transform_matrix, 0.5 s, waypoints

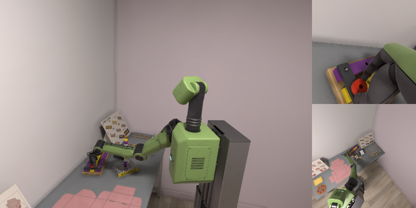R 588 -517 72, 1 0 -100, 53 -85 1, 14, tips 14 26 125, 16 65 125, 7 44 71, -10 41 64. Base. Camera 320 745 895, -13 -96 -26, -99 12 6
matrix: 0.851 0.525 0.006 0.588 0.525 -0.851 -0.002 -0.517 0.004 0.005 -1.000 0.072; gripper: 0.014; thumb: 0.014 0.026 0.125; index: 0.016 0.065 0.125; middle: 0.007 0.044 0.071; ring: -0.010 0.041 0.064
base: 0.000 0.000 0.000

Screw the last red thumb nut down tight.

matrix: 0.852 0.524 0.008 0.589 0.524 -0.852 -0.001 -0.517 0.006 0.005 -1.000 0.073; gripper: 0.016; thumb: -0.001 0.026 0.125; index: 0.029 0.066 0.125
